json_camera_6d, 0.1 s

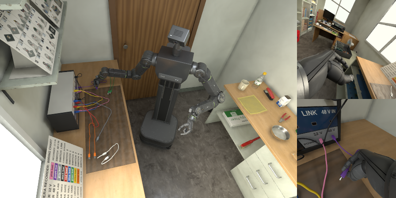R -508 -114 1650, -19 93 31, -75 -34 57, 0, tips -2 37 100, 17 39 103, 5 38 53, -8 36 47, -18 35 42. L 236 238 1243, -89 46 2, -39 -78 48, 13, tips 13 -21 104, 13 -57 105, 5 -36 63, -8 -34 55, -18 -33 50. Base. Camera 1282, 8 -65 -76
{"right": {"position": [-0.508, -0.114, 1.650], "rotation": [-0.635, 0.126, -0.762, -0.749, -0.343, 0.567], "gripper": 0.000, "thumb": [-0.002, 0.037, 0.100], "index": [0.017, 0.039, 0.103], "middle": [0.005, 0.038, 0.053], "ring": [-0.008, 0.036, 0.047], "little": [-0.018, 0.035, 0.042]}, "left": {"position": [0.236, 0.238, 1.243], "rotation": [-0.230, -0.421, -0.877, -0.393, -0.785, 0.479], "gripper": 0.013, "thumb": [0.013, -0.021, 0.104], "index": [0.013, -0.057, 0.105], "middle": [0.005, -0.036, 0.063], "ring": [-0.008, -0.034, 0.055], "little": [-0.018, -0.033, 0.050]}, "base": [0.000, 0.000, 0.000]}

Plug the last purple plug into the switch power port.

{"right": {"position": [-0.513, -0.104, 1.667], "rotation": [-0.660, 0.124, -0.741, -0.728, -0.348, 0.591], "gripper": 0.000, "thumb": [0.014, 0.050, 0.097], "index": [0.017, 0.029, 0.097], "middle": [0.005, 0.038, 0.053], "ring": [-0.009, 0.035, 0.047], "little": [-0.018, 0.034, 0.043]}, "left": {"position": [0.236, 0.238, 1.243], "rotation": [-0.228, -0.421, -0.878, -0.393, -0.785, 0.479], "gripper": 0.013, "thumb": [0.013, -0.021, 0.104], "index": [0.013, -0.057, 0.105], "middle": [0.005, -0.037, 0.062], "ring": [-0.008, -0.034, 0.055], "little": [-0.018, -0.033, 0.049]}, "base": [0.000, 0.000, 0.000]}
